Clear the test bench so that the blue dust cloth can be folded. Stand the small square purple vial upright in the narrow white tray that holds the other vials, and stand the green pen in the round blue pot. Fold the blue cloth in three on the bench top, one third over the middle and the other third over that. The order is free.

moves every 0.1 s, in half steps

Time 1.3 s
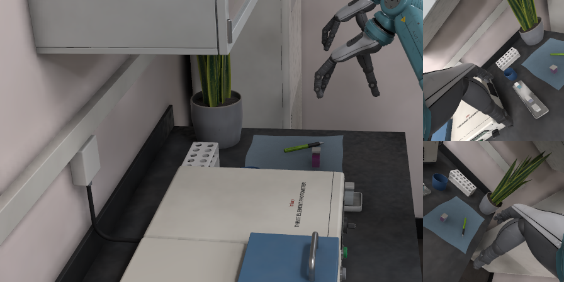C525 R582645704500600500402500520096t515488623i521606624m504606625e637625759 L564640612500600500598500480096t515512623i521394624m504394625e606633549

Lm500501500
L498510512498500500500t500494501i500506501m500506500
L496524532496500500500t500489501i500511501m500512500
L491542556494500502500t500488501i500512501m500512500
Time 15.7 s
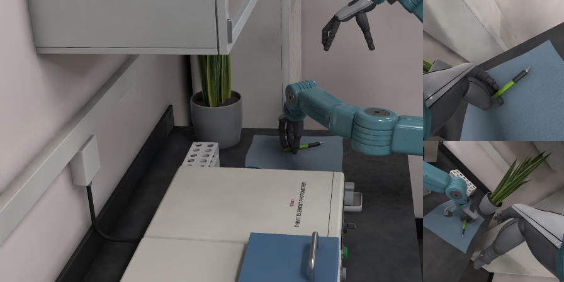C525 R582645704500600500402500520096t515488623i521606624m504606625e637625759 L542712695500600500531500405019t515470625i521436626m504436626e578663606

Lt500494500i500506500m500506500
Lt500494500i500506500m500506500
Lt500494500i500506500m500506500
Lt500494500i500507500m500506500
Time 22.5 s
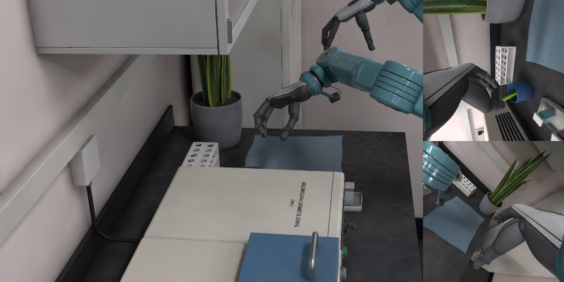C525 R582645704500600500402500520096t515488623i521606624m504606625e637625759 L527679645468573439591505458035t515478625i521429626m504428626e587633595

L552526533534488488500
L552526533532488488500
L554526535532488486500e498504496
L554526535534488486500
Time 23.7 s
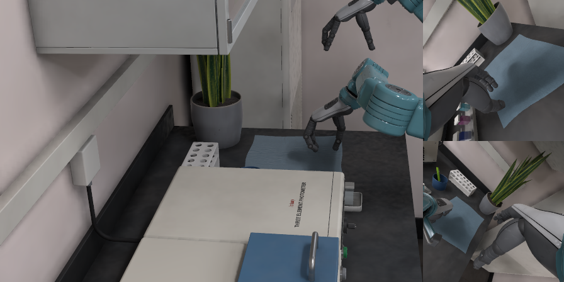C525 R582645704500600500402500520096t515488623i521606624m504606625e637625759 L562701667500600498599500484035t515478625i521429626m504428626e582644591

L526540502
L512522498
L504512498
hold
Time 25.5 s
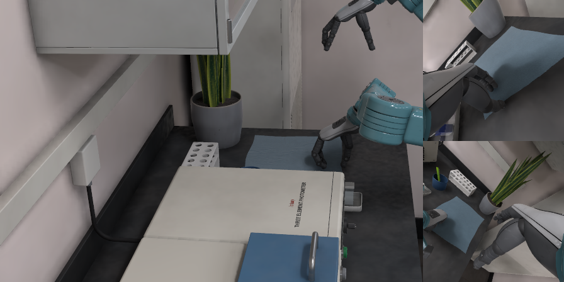C525 R582645704500600500402500520096t515488623i521606624m504606625e637625759 L567712667500600500599500485035t515478625i521429625m504428625e580650592

Lt501487497i500507498m500503499
L500508498t501486497i500509498m500504499
L500506498t500491498
Lt500495499m500502500
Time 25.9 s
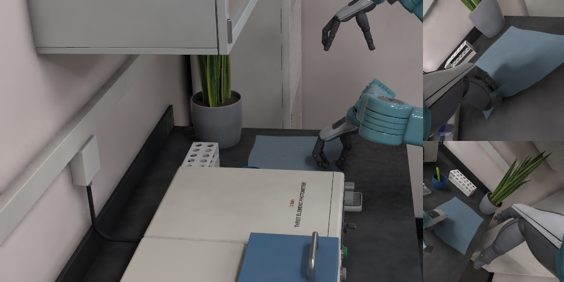C525 R582645704500600500402500520096t515488623i521606624m504606625e637625759 L567713667501600500599499484014t516464622i521437623m504433624e580650592

L500506500t500497499i500503500m500502500
Lt500497499i500503500
L500508500t500497499i500503500m500502500
Lt500497500i500503500
L502508498t500497500
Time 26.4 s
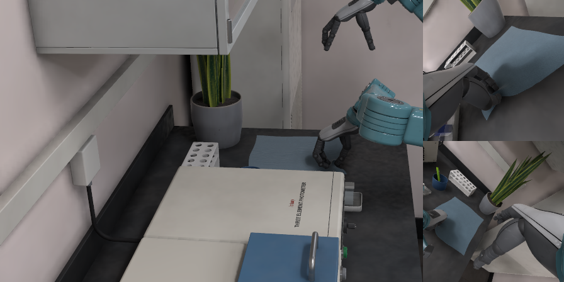C525 R582645704500600500402500520096t515488623i521606624m504606625e637625759 L567713668501600500599500485010t516462621i521440623m504436623e580650592

Lt500496500i500503500m500502501
Lt500496499
Lt500496499i500504499m500502500
L500508498t500495499i500504499m500502500
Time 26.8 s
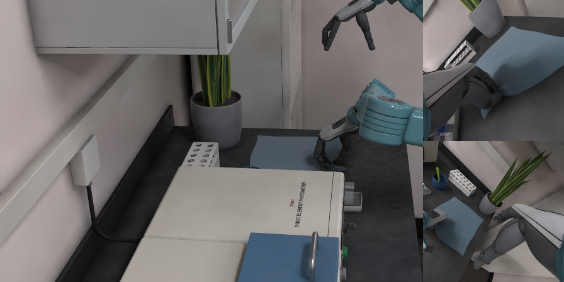C525 R582645704500600500402500520096t515488623i521606624m504606625e637625759 L567713668501600500599499484006t516460622i521441624m504438624e580650592

hold
Lm500501500
Lt501497499i500503500m500501500
hold
Lt501496499m500501500
Li500503499m500502500
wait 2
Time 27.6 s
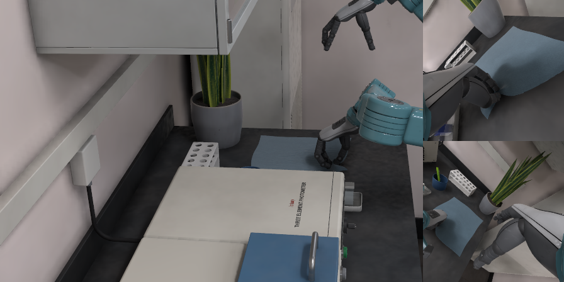C525 R582645704500600500402500520096t515488623i521606624m504606625e637625759 L567713667501600500599499484002t516459622i521443623m504441624e580650592

Lt501495498
hold
L500506500
L494498500498498492500
L486490502496498484500
L476478506496496476500
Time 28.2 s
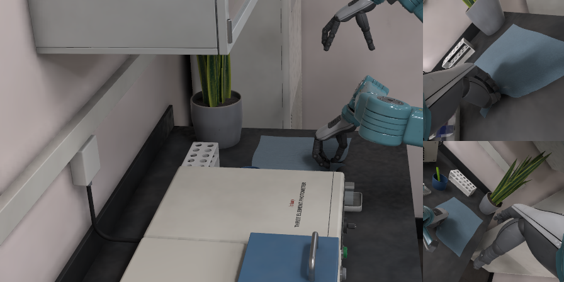C525 R582645704500600500402500520096t515488623i521606624m504606625e637625759 L565711668508600498599492486001t516458622i521443623m504441624e580650592

L470470508494496472500t501495499
L464472508494496472500
L460478508496496472500i499504499
L456482508498496470500m500501500
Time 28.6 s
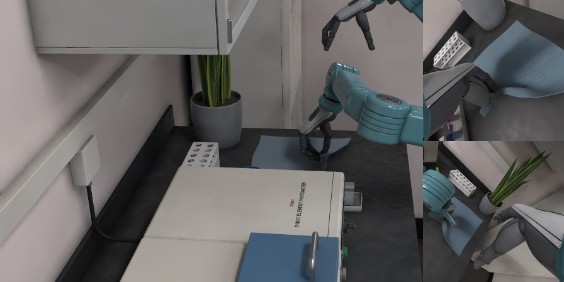C525 R582645704500600500402500520096t515488623i521606624m504606625e637625759 L558706669529596496595471490001t515458622i521443624m504441624e580650595

L454484507498496470500t501495498m500502500
L454486507498496472500i500505499
L454488505498496472500t501494498
L448492503500496470500
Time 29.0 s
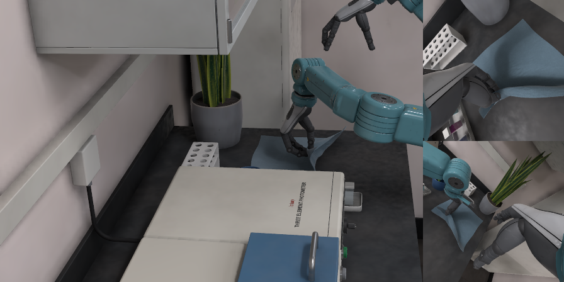C525 R582645704500600500402500520096t515488623i521606624m504606625e637625759 L549702671549587496586450492001t515459622i521444624m504442624e580653604

L444500503504496472500t501493498i500505499
L440512499506498482500m500502500
L436522495508500492500
L448528491508500496500t501492497i499506498
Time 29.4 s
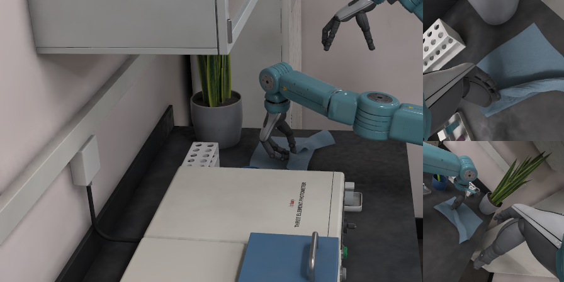C525 R582645704500600500402500520096t515488623i521606624m504606625e637625759 L538705671560580500579440490000t516459623i521444624m504443624e582659618

L468532488508498500500t501491497m500502499
L484524490506498502500
L490512492504500502500
L496504500502500500500
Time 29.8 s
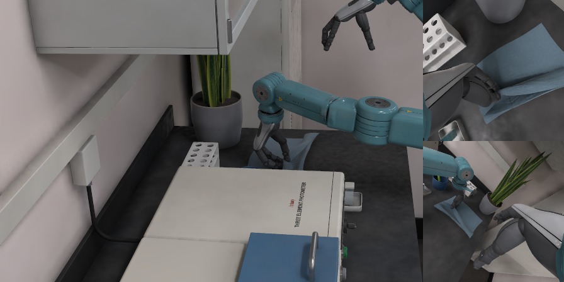C525 R582645704500600500402500520096t515488623i521606624m504606625e637625759 L534709669560580503580441488000t515459623i521444625m504443624e582662619

hold
hold
hold
R494520500502502506500t500501500i500499500m500499500
R488542502504506514500t500506501i500494501m500493500
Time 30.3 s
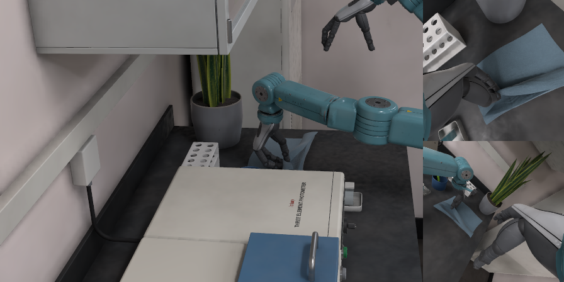C525 R581646704498600500402498520096t515488623i521605624m504606625e636626760 L534709669560580504579440488000t515459623i521444625m504443624e582662619

R482562504506508520500t500511501i500489501m500488500
R478572504508510524500t500515501i500486501m500488500
R476578502510512526500t500513500i500488500m500488500
R474578502510512526500t500512500i500489500m500488500
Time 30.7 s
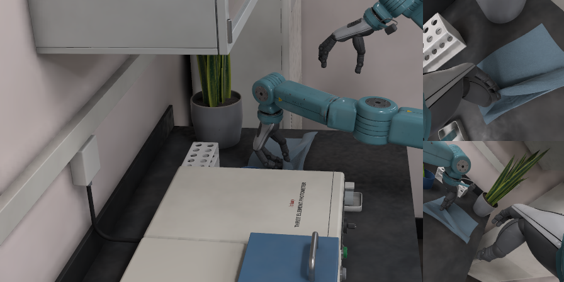C525 R576660705482598506406481527073t515503624i521590626m504592625e635630763 L534709669560580504580441488000t515459623i521444625m504443624e582662619

R476580504510510526500t500512500i500489500m500488500
R476580504508510526500t500513500i500488500m500488500
R476580502508510526500t500511500i500488500m500488500e466526484
R474580502510512526500t500510500i500488500m500488500e458528478
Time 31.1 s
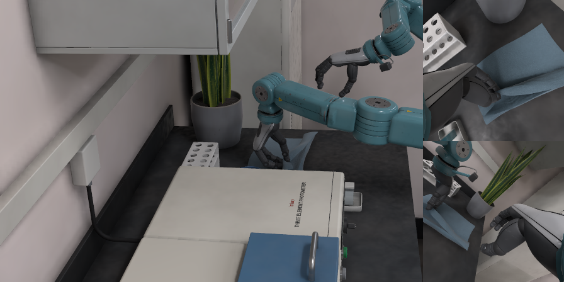C525 R570677706465593515413462532044t515518624i521576626m504577625e629636761 L534709669560580504580441488000t515459623i521444625m504443624e581662619

R474580502508510524500t500509500i500494500m500495500e456532474
R476578504506508522500t500502500i500495500m500495500e460526470
R482568504506506516500t500503500m500496500e468514472
R484556504504504512500t500502499i500496499m500498499e476518476
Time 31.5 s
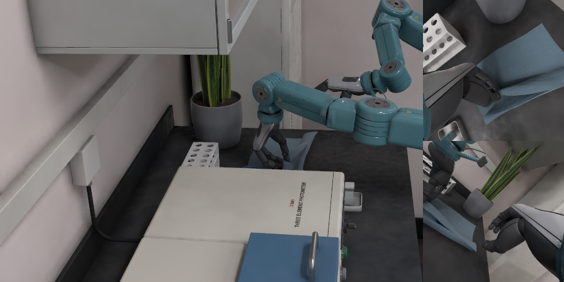C525 R565693707452585522422448535029t515524625i521568626m504569625e621641755 L534709669560580504580441488000t515459623i521444625m504443624e581662619

R486550504t500507498i500495498m500497499e478526484
R486550506502502504500t500501500i500499500m500499500e480528490
R488542506t500504500i500498500m500498500
R490534504t501507498i500496499m500497499
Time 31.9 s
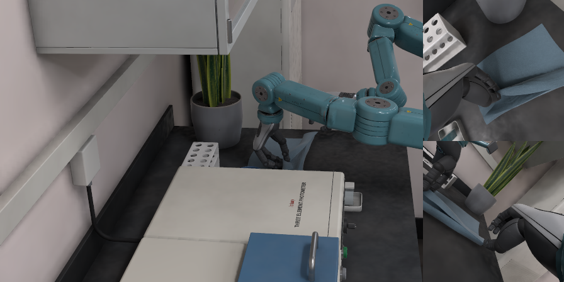C525 R562702708449583524425444535023t515528624i521565625m504567625e616646753 L534709669560580504580441488000t515459623i521444625m504443624e581662619

R494522502t500498500i500502500m500501500 L500502500
R498510500t500496501i500504501
R500502500m500502501
hold
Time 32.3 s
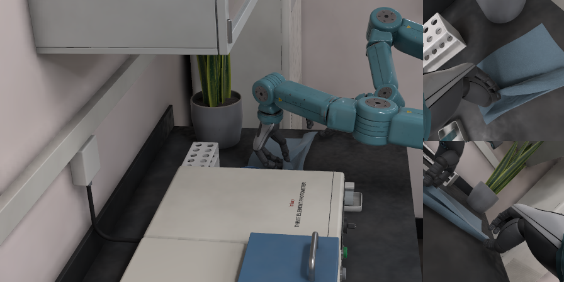C525 R561705708449583524425444535025t515527624i521567625m504567625e616648752 L534709669560580504580441488000t515459623i521444625m504443624e581662619

hold
hold
R496508502
R492516502
R490516502
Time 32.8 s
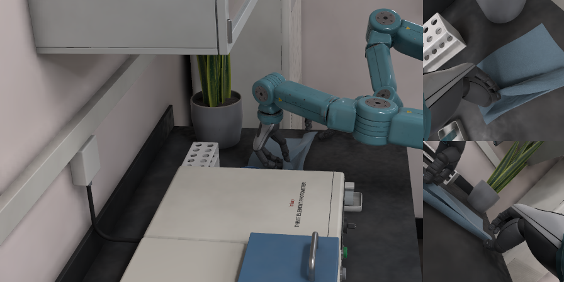C525 R560708708450583524425444535026t515526624i521567625m504567625e615649752 L534709669560580504579440488000t515459623i521444625m504443624e581662619

R488510504
R486504508
R486502508t500502500i500498500m500498500
R490498506t500505499i500497499m500499499
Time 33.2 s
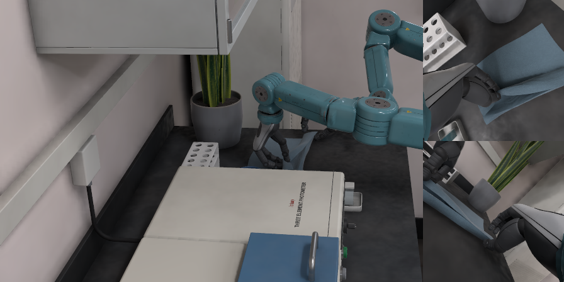C525 R557709710450583524425444535024t515527624i521566625m504566625e615650753 L534709669560580504580440488000t515459623i521444625m504443624e581662619

R494494502t500502500i500497500m500498500
R496490502t500501500i500499500m500499500
R496488502t500504499i500497499m500499500
R496490502t500504500i500496500m500496500
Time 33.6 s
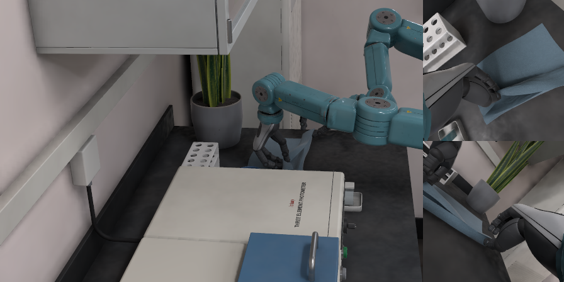C525 R556706710450583524425444535018t515531624i521563625m504565625e616649753 L534709669560580504580440488000t515459623i521444625m504443624e581662619

R496492502m500496500
R496494502t500502501i500497501m500496501
Rt500503500i500496500m500495500
R498498500t500504500i500495500m500495500
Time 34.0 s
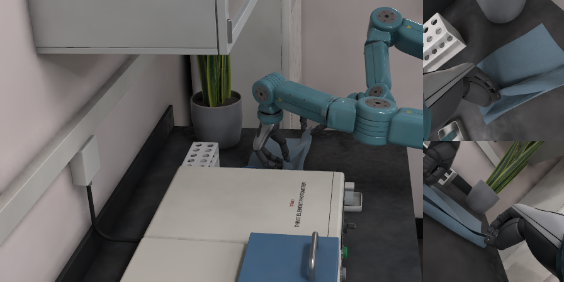C525 R556706711450583524425444535010t516534624i521558625m504559625e616648754 L534709669560580504580440488000t515459623i521444625m504443624e581662619

Rt500504500i500494500m500494500
Rt500504500i500495500m500495500
Rt499504500i500494500m500495500
Rt499504500i500494499m500494500
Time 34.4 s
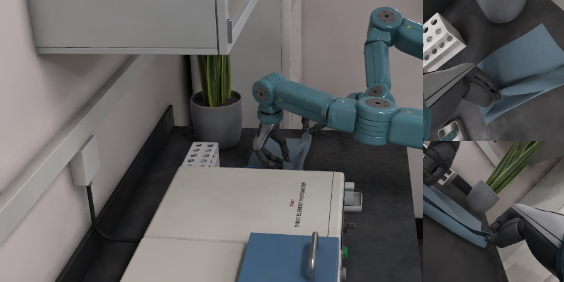C525 R555705711450583524425444535000t515538625i521553626m504553626e616648754 L534709669560580504579440488000t515459623i521444625m504443624e581662619

Rt500505500i500493499m500495500
Rt500506500m500494500
Rt500507499
Rt501509497i499495498m500496498
Rt501515495i499492497m500494496
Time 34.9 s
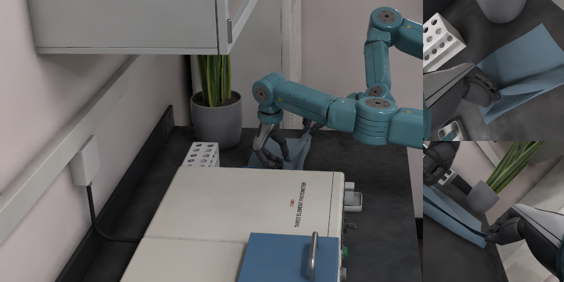C525 R555705711450583524425444535000t515538626i521549625m504550627e616648754 L534709669560580504580440488000t515459623i521444625m504443624e581662619

Rt502519493i498489495m501492495
hold
hold
hold
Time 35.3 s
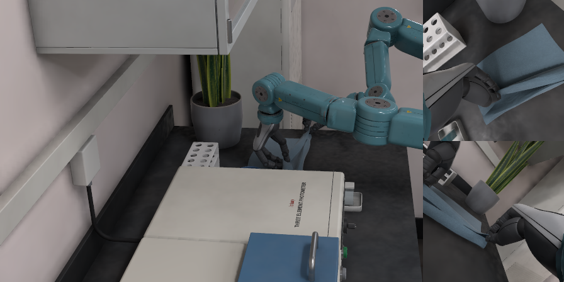C525 R555705711450583524425444535000t514539625i519549625m504550627e616648754 L534709669560580504579440488000t515459623i521444625m504443624e581662619

hold
R496486502492500488500 L508486498498500502500
R490470504484498476500 L518474496498502504500
R490460506480496470500 L524466496498502506500e492472456
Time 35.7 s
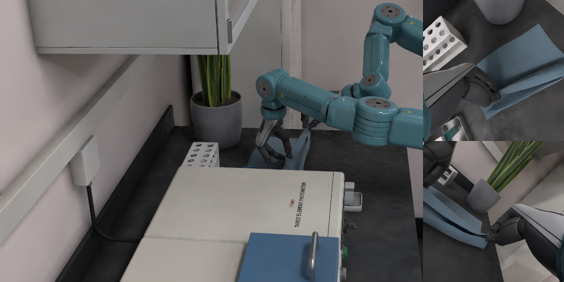C525 R555702711459590517419455538000t514539625i519549625m504550627e619646756 L537706669559581502581442488000t515459623i521444625m504443624e581661615

R494462504478496468500 L524470496498502506500e494472462
R500466502478496468500 L526474496496502504500e498476468
R506468500480494468500 L528478494496502502500
R510472500482492470500 L530482494496502502500
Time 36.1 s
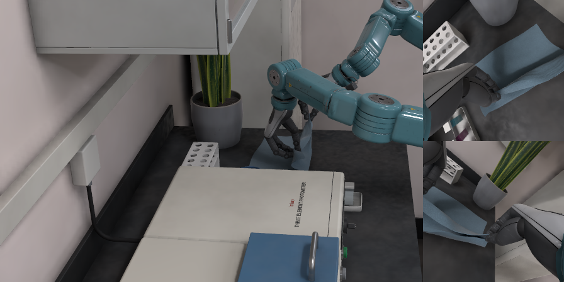C525 R556695711480598502410481540000t514539625i519549625m505549626e625642761 L542701668556583499582444489000t515459623i521444625m504443624e580655608

R514476500482494470500 L530488496496502502500
R512486500482494468500 L524494496496502502500
R510496500482492468500 L520502496496502500500
R502510502482492470500 L512510496496502498500
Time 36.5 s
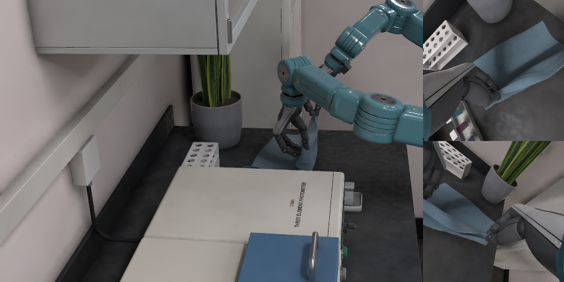C525 R559693710503599489407507536000t514539625i519549625m505549626e627642764 L547700667555583496583445489000t515459623i521444625m504443624e580654604

R494520502482492472500 L504516500494502496500
R484532504484492472500 L496522502494504496500
R476538506486492474500 L490524502494502494500
R470540508488492476500e472526482 L486524500496502494500
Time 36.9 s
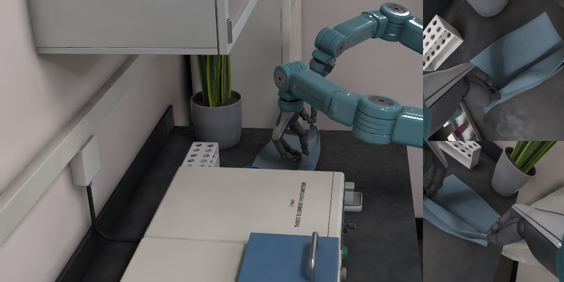C525 R556699710524595479408529528000t514540625i519549625m505549626e624647763 L546704667558581492580441490000t515459623i521444625m504443624e580656607

R466542510490494478500e468522474 L482522502496502494500
R464540508492494480500e466526470 L480520502496502494500
R464536506492492480500 L482516502496502494500
R472528506492492480500 L486514502496502494500
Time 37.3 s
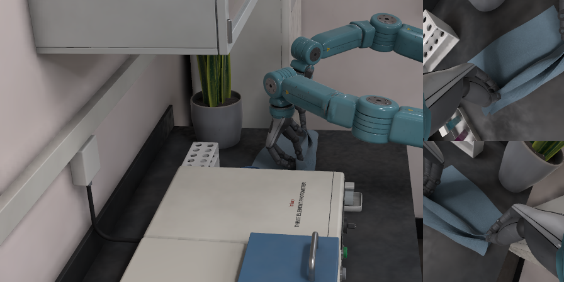C525 R549707712539588475413545521000t514540625i519549625m505549626e616653756 L542708667562578489577437490000t515459623i521444625m504443624e581659615

R480520504494494482500 L490508502496500494500
R490510502496496490500
R496504500
L500500500
hold
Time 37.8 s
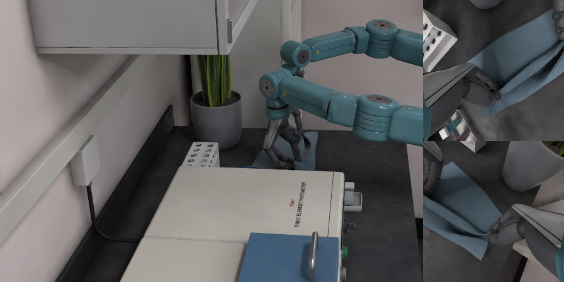C525 R548709712546585473416551517000t514540625i519549625m505549626e613656752 L542709667563577488576436491000t515459623i521444625m504443624e582660620

hold
hold
hold
R508482500504504508500 L500486500504506510500
R518466500508508516500 L502470502508510522500
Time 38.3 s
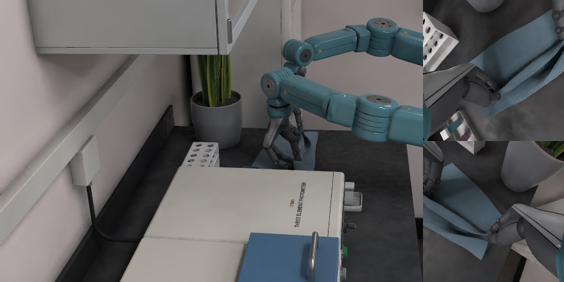C525 R548707712542587474414547520000t514540625i519549625m505549626e614655753 L541707667559580487579440488000t515459623i521444625m504443624e581660618

R524456498508510522500 L504460502510512528500
R524458498508510522500 L504462502510512528500
R522458498508508522500 L502462502510512526500e499466452
R522454496508508522500m500494497 L502458502510510526500
